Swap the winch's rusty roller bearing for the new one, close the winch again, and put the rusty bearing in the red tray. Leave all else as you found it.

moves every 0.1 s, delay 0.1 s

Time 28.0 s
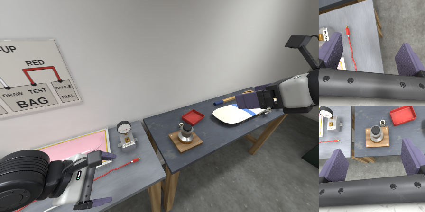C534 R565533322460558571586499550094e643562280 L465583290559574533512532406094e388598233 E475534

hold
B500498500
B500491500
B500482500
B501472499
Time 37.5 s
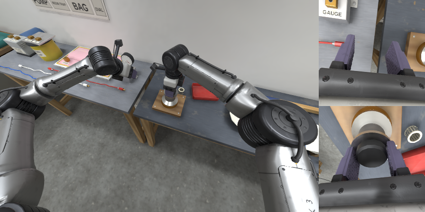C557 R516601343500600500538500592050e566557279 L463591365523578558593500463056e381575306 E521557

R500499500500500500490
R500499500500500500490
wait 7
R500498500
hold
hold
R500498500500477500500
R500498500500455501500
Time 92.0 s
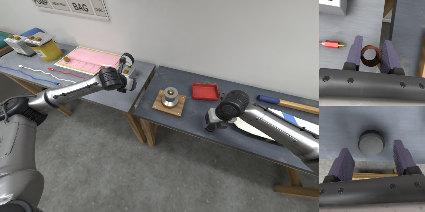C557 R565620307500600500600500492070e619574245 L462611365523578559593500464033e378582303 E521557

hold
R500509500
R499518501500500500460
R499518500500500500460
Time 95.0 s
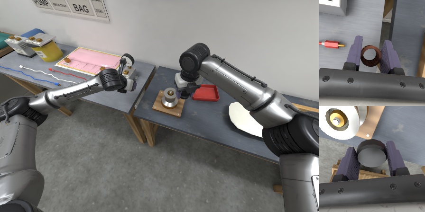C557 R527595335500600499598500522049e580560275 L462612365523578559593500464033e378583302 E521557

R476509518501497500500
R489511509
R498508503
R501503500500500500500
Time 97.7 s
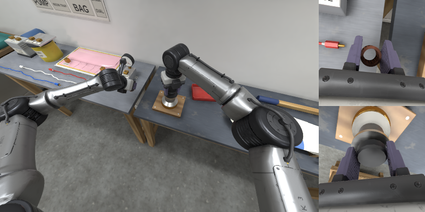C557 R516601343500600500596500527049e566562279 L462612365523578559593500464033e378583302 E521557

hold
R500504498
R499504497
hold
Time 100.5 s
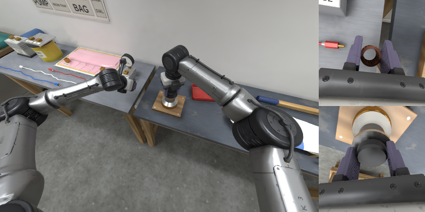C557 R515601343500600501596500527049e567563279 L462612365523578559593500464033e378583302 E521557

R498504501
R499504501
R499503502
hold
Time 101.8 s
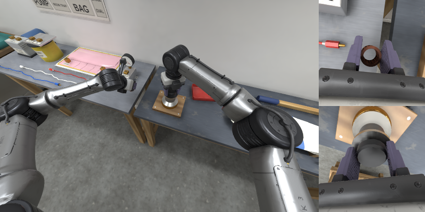C557 R516601343500600501596500527049e567563279 L462612365523578559593500464033e378583302 E521557

R502504498
R502504497
hold
R501504497
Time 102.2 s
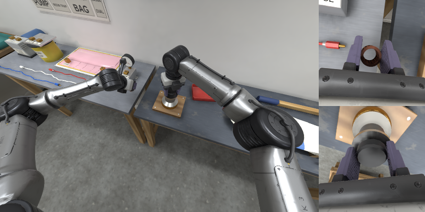C557 R516601343500600501596500527049e568564279 L462612365523578559593500464033e378583302 E521557

R500504496
hold
R499505496
R498505497
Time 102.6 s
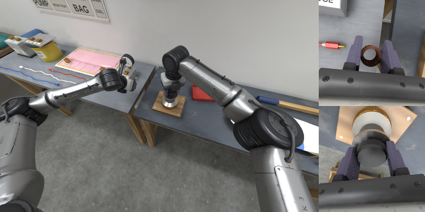C557 R516601343500600502596500527049e567564279 L462612365523578559593500464033e378583302 E521557

R497505497
hold
R496504498
R496504499
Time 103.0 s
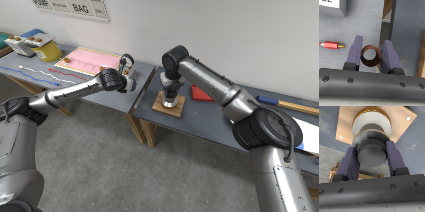C557 R515601343500600502596500527049e567564279 L462612365523578559593500464033e378583302 E521557

R495505500
R495504501
R496504501500500500500
R496504503
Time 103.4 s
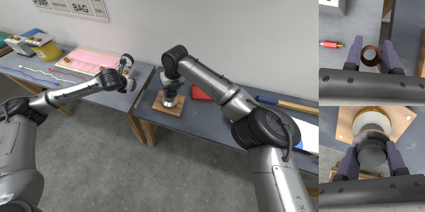C557 R515601343500600501596500526049e566563279 L462612365523578559593500464033e378583302 E521557

R498500500
hold
hold
hold
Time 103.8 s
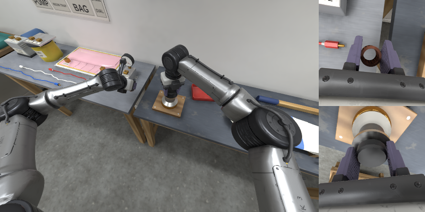C557 R516601343500600501596499526049e566563279 L462612365523578559593500464033e378583302 E521557

hold
hold
R498501500
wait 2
R498501500500522500500
R498501500500544501500
R498501500500552501500
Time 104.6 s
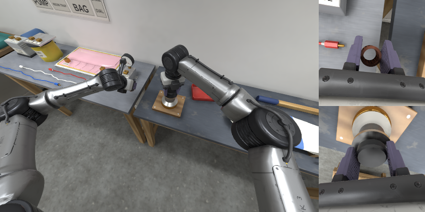C557 R515601343500600501599499515049e566564279 L462612365523578559593500464033e378583302 E521557

R498501500500553501500e499501501
R498501500500553501500
R498501500500553501500
R498501500501553501500e500501501
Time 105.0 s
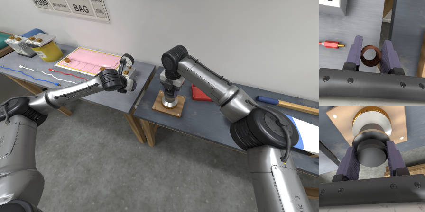C557 R515602343501600500581500441049e566565279 L462612365523578559593500464033e378583302 E521557

R498501500501553501500
R498501500501553501500
R498501500501553501500
R498501500501553501500e501500500
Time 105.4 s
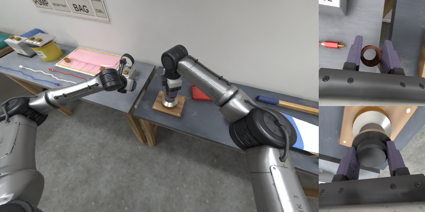C557 R515602343501600500515500401049e565565279 L462612365523578559593500464033e378583302 E521557

R498501500501553501500
R499501500501553501500
R498501500501553501500
R498501499501553500500
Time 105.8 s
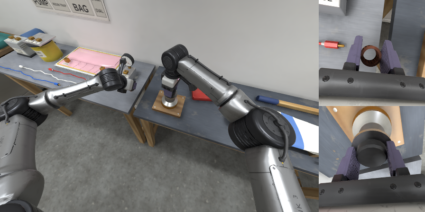C557 R515601343500600500440500420049e565565280 L462611365523578559593500464033e378583302 E521557

R498501499501552500500e501501500
R498501499501552500500
R498501499501553500500
R498501499500553500500
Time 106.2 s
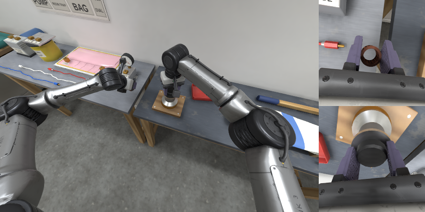C557 R515601343500600501401500486049e565566279 L462611365523578559593500464033e378582302 E521557

R498501499500553500500
R498501499500553500500e499501500
R498501499500552501500
R497501499500553501500
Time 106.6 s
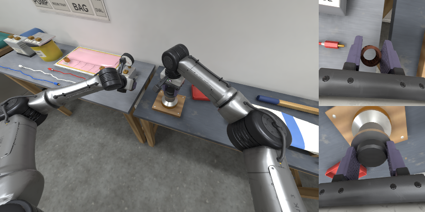C557 R515601343500600501415500552049e565567279 L462611365523578559593500464033e378582302 E521557

R497501499500553501500
R497501499500553501500
R497501500500553501500e498503500
R497501500501552501500
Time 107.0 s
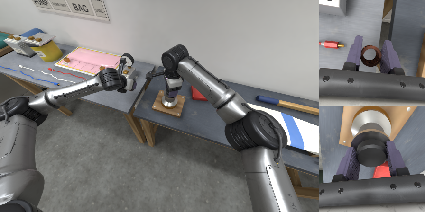C557 R516601343501600500487500599049e564569279 L462611365523578559593500464033e378582302 E521557

R497501500501549501510
R497501500501531501508
R497501500501511501500
hold
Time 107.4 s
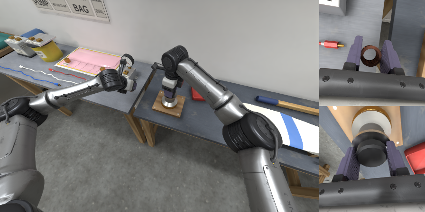C557 R515602343501600500550500587049e564572280 L462612365523578559593500464033e378583302 E521557

hold
hold
hold
hold
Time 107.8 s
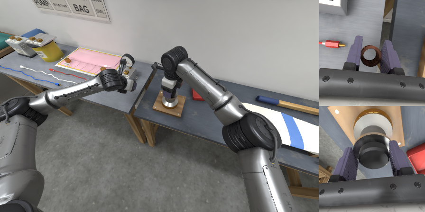C557 R515602343500600501551499586057e564572280 L462612365523578559593500464033e378583302 E521557

hold
hold
R500500500500478500500e501495501
R501500500500457499500
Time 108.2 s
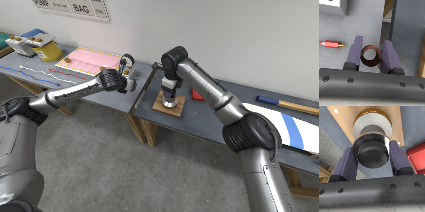C557 R515602343500600501551499586057e564572279 L462612365523578559593500464033e378583302 E521557

R501499500500449499500
R500499500500447500500
R499500501500447500500
R500500500500447500500e501493501
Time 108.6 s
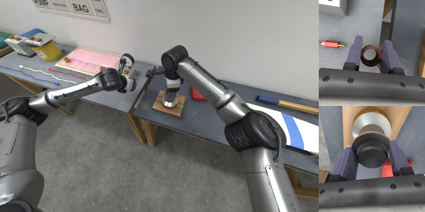C557 R515602343500600501483499599057e565570279 L462612365523578559593500464033e378583302 E521557

R500500500500447499500
R501500500500448499500
R499501500500448500500
R499500500500447500500
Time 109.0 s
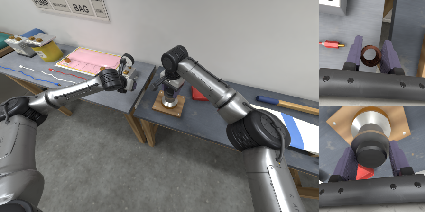C557 R515602343500600501418500558057e565568279 L462612365523578559593500464033e378583302 E521557

R500500500500447499500
R500500500500447499500e501493500
R500500500499447499500
R501499500500448499500
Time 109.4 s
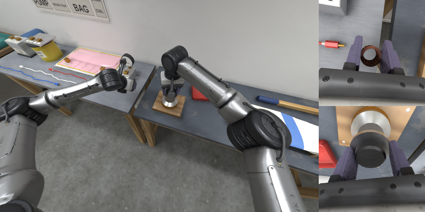C557 R515602343500600501401500483057e566567279 L462612365523578559593500464033e378583302 E521557

R500500500500448500500
R500500500500447500500
R500500500500447500500
R500499500500448499500
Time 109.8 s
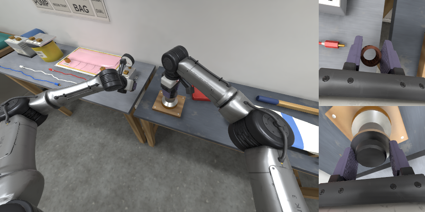C557 R515602343500600501443501418057e566566279 L462612365523578559593500464033e378583302 E521557

R500500500500448499500e500494501
R499500500500448499500
R500500500500447500500
R500499500500447500500
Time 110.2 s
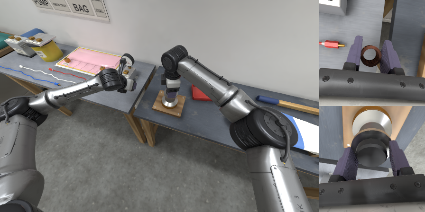C557 R515602343500600501507501400057e566565279 L462612365523578559593500464033e378583302 E521557

R501500500500447499500
R500500500500451499500
R500500500500469500500e500497501
hold
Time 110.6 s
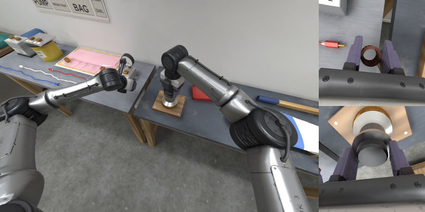C557 R515602343500600501575500434057e566565279 L462612365523578559593500464033e378583302 E521557

R500500500500498500500
R500500500500500500460
R500500500500500500460
R500500501500501500460
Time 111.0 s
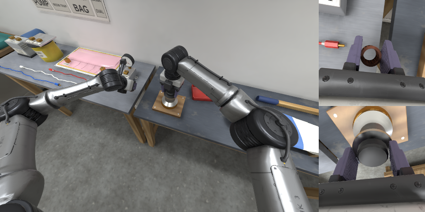C557 R515602343500600501586500449057e566565279 L462612365523578559593500464033e378583302 E521557

hold
R500500500500500500460
R498499500500499500460
R498499500500503500490
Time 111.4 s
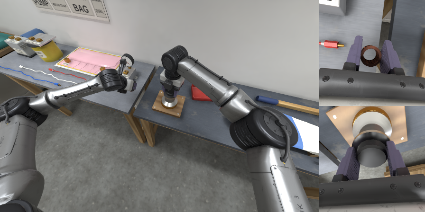C557 R515602343500600501586500449049e566565279 L462612365523578559593500464033e378583302 E521557

R498500500500522501490
R498500500500542501490
R498500500500551500500e500500500
R498500500501553501500
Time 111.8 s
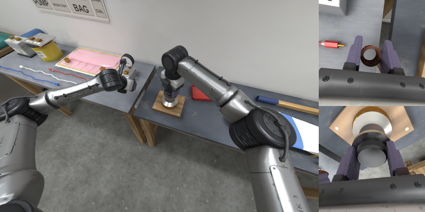C557 R515602343500600500566500425049e566565279 L462612365523578559593500464033e378583302 E521557

R498500500501553501500
R498500500501553501500
R498500500501553501500e501499500
R498500500501553501500
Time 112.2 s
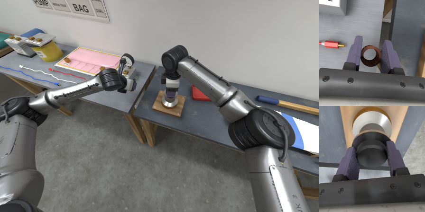C557 R515602343501600500494500400049e565566279 L462612365523578559593500464033e378583302 E521557

R498500500501553501500
R498500500501552501500
R498500500501552500500
R498500500501553500500e501501499
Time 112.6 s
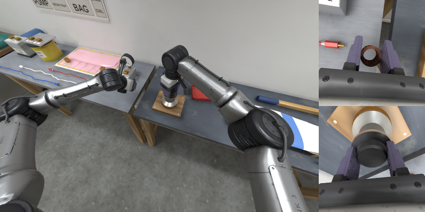C557 R515602343500600500425500434049e565566279 L462612365523578559593500464033e378583302 E521557

R498500500501553500500
R498500500501553500500
R498500500501553500500
R498500499500553500500e499502500
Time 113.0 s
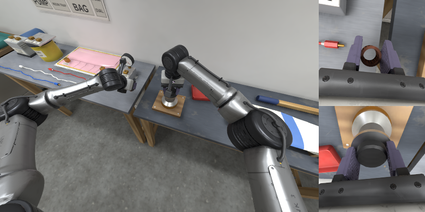C557 R515602343500600501401500516049e565567280 L462612365523578559593500464033e378583303 E521557

R498500499500552501500
R498500500500552501500
R498500500500553501500e499503500
R498500500501553501500
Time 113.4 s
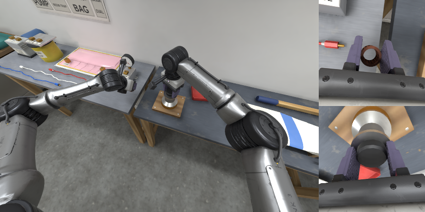C557 R515603343501600500434500575049e565569279 L462612365523578559593500464033e378583302 E521557

R498500500501553501500
R497500500501553501500e500501500
R497500500501553501500
R498500500501549501510
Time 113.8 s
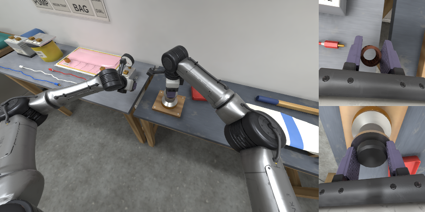C557 R515602343501600500516500599049e564570280 L462612365523578559593500464033e378583302 E521557

R498500500501531501508
hold
hold
hold
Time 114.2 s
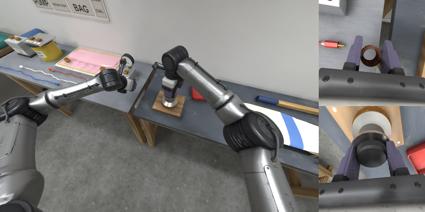C557 R515602343500600500551500586051e564571280 L462612365523578559593500464033e378583302 E521557

R499500500
hold
hold
hold
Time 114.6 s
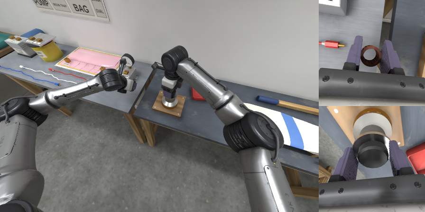C557 R515602343500600501551499586057e564571280 L462612365523578559593500464033e378583302 E521557

R500500500500479500500
R500500500500457500500
R500500500500448499500
R500500500500447499500e500494501
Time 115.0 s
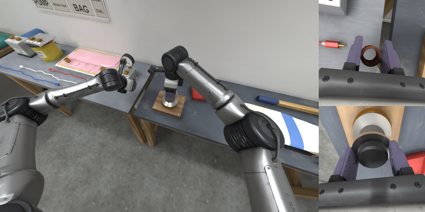C557 R515602343500600501513499599057e565571279 L462612365523578559593500464033e378583302 E521557

R500500500500447500500
R500499500500448500500
R500499500500447500500
R500500500500447499500e500494501
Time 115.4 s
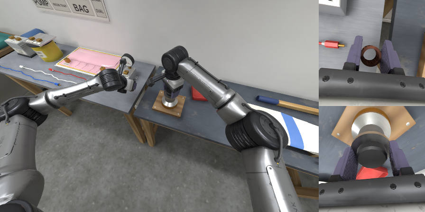C557 R515602343500600501447499585057e565569279 L462612365523578559593500464033e378583302 E521557

R500500500500447499500
R500500500500448500500
R500500500500448500500
R500500500500448499500
